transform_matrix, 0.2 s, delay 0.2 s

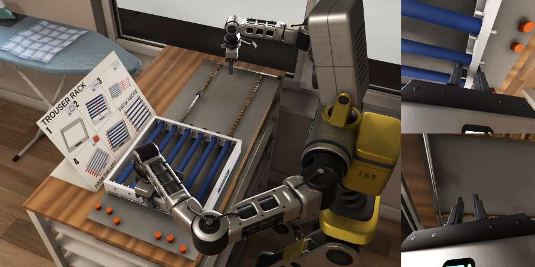R 512 -432 66, 0 1 -100, -28 96 0, 22. L 503 287 48, 0 0 -100, 0 100 0, 24. Base. Camera 67 906 1063, 29 -65 -70, -92 -39 -2
right matrix: -0.960 -0.278 0.003 0.512 -0.278 0.960 0.005 -0.432 -0.004 0.004 -1.000 0.066; gripper: 0.022
left matrix: -1.000 0.005 0.001 0.503 0.005 1.000 -0.001 0.287 -0.001 -0.001 -1.000 0.048; gripper: 0.024
base: 0.000 0.000 0.000

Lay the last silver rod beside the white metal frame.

right matrix: -1.000 0.002 -0.002 0.496 0.002 1.000 -0.003 -0.510 0.002 -0.003 -1.000 0.060
left matrix: -1.000 0.007 0.001 0.503 0.007 1.000 0.001 0.287 -0.001 0.001 -1.000 0.048; gripper: 0.000
